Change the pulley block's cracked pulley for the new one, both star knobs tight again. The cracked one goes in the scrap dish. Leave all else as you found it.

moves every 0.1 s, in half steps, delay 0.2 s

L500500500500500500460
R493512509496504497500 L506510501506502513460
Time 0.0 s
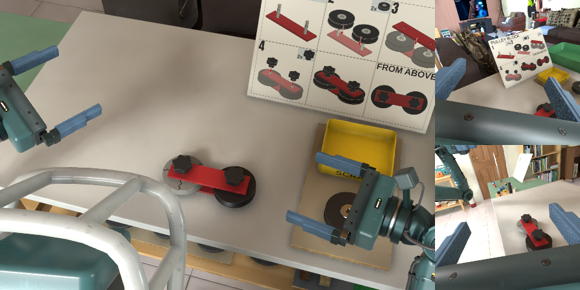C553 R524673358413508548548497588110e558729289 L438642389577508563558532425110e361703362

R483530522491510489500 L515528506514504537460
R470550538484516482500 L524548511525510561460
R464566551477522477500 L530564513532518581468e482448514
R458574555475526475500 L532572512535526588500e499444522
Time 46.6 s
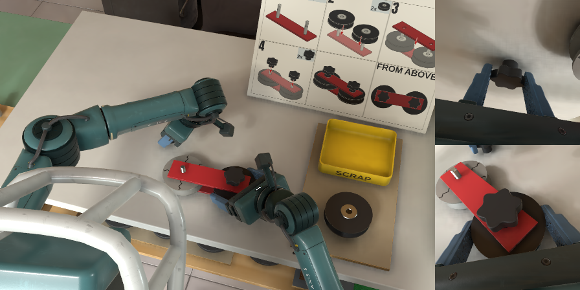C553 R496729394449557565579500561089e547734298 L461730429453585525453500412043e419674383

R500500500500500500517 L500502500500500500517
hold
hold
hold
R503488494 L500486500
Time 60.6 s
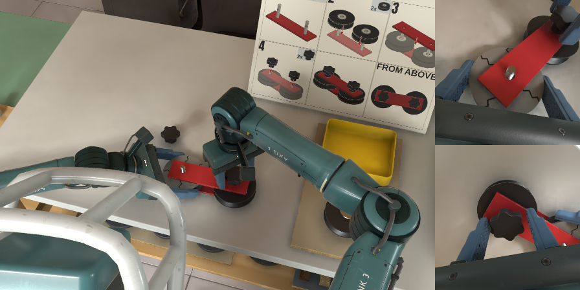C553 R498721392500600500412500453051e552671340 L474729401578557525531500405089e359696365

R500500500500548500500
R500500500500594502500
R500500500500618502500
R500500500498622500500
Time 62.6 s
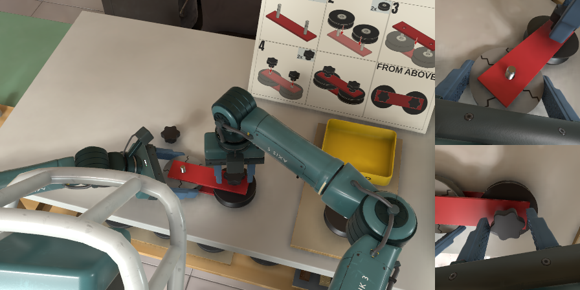C553 R498721392500600500598500479051e551674340 L474729401578557525531500405089e359696365

R500500500500622500500
R500500500500622500500
R500500500500624500500
R498500500500614502483e494514503
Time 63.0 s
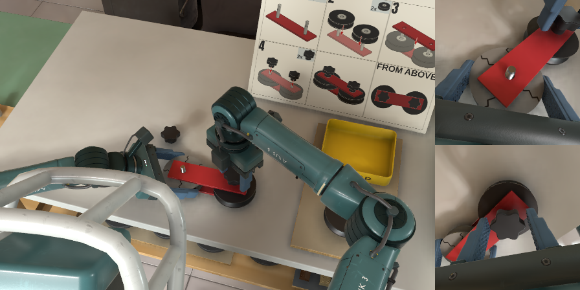C553 R498721392500600500547500412051e551676340 L474729401578557525531500405089e359696365

R498500498500574502500
R500500498498528500500
hold
R502498500500492500500
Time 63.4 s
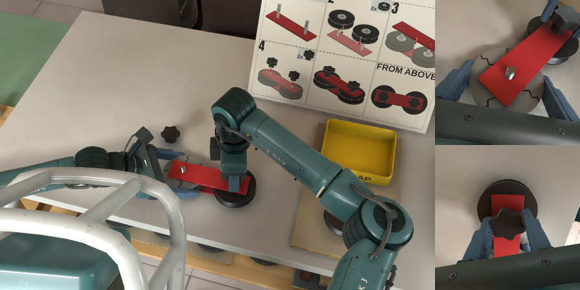C553 R498721392500600500494500400039e551678340 L474729401578557525531500405089e359696365

R502498500500452500500
R502498500500406500495
R502498500502382498500
R502498500502378498500
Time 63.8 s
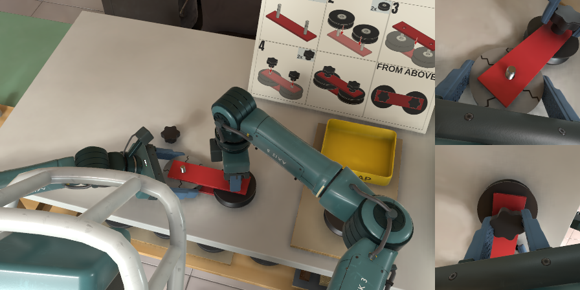C553 R498721392499600500526500404038e551677340 L474729401578557525531500405089e359696365

R500498500502378500500
R500498502502378500500
R500498502502376500500
R500498502502376500500
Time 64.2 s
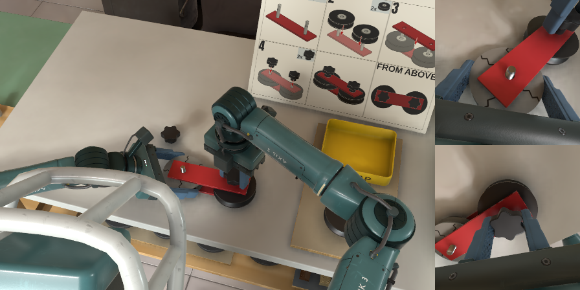C553 R498721392500600499591500458038e551675340 L474729401578557525531500405089e359696365

R500498500502378500500
R500498500502378500500
R500498500502378500500
R500498500502378500500
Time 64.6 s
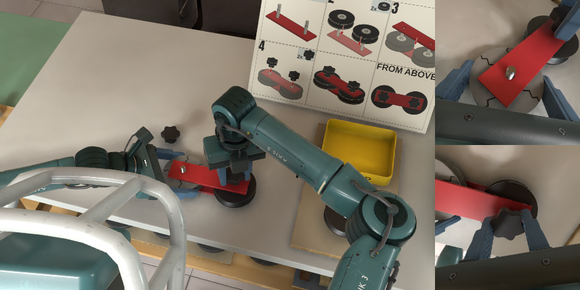C553 R498721392500600499590500544038e551674340 L474729401578557525531500405089e359696365

R498498500502378500500
R498498500502378500500
R498498500502376500500
R498498500502376500500
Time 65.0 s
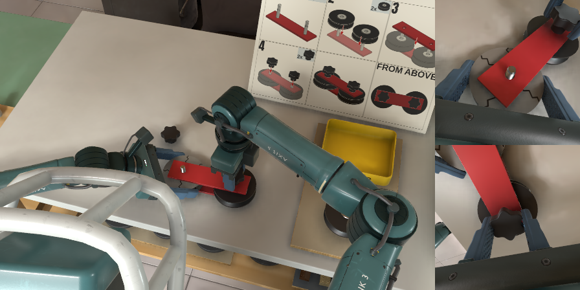C553 R498721392500600500525500597038e551673340 L474729401578557525531500405089e359696365

R498498500502376502500
R498498500500376502500
R498498500500376500500
R498498498502378500500
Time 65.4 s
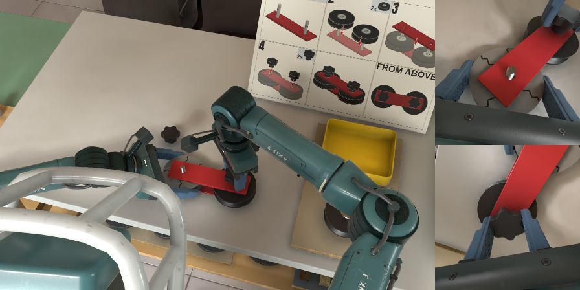C553 R498721392500600500440500580038e551672340 L474729401578557525531500405089e359696365

R500498498502376500500
R500498498502378500500
R500498500500378500500
R500498500500386500500
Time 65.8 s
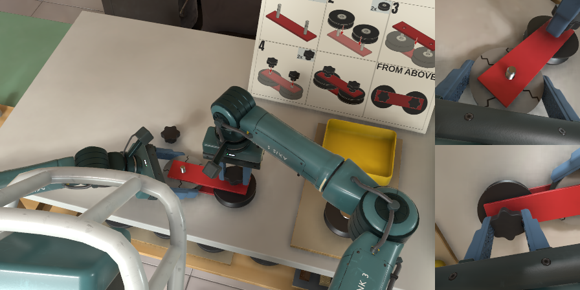C553 R498721392500600500400500506038e551671340 L474729401578557525531500405089e359696365

R500498500500426502500
hold
hold
hold
